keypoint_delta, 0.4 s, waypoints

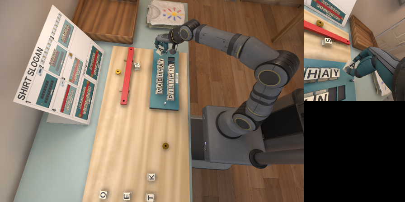R 87 638 533, 0 100 0, -76 0 65, 10, tips 13 24 104, 13 56 105, 6 37 54. Base. Camera 739, 6 93 37, 100 -7 0

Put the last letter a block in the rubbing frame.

R556516472495500518502500483t501506498i501494499m500500500 B500500500
